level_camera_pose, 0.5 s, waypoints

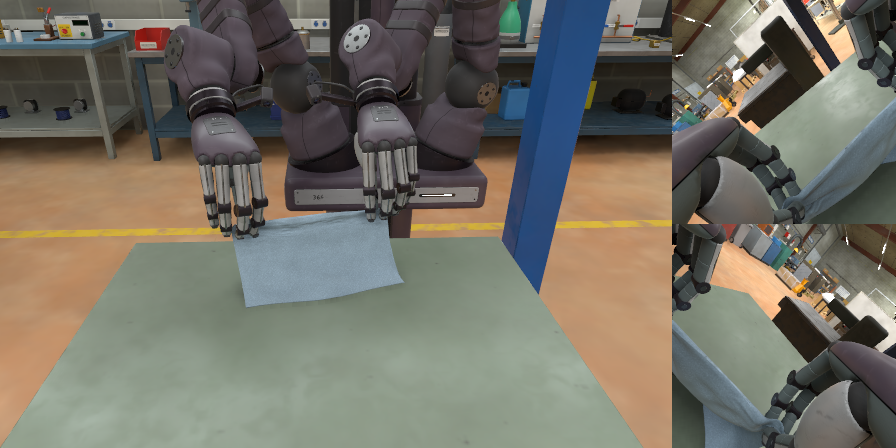R -118 299 557, 6 97 -23, 44 -23 -87, 0, tips 17 31 140, 22 46 142, 4 45 141, -13 43 136, -27 45 121. L 56 299 605, 6 97 -23, -6 24 97, 0, tips 17 -33 139, 22 -47 141, 4 -45 140, -13 -42 136, -28 -45 121. Camera 1290, 0 47 88, 100 0 0
R471575389506597477544477413000t500500500i500500500m500500500r500500500l500500500 L514575401506597477494524597000t500500500i500500500m500500500r500500500l500500500

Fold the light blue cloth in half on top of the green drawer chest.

R472565383506598480544479413000t500521493i497487494m501493496l500501500 L515565395505598480494520598000t500483494i498511495m500505497
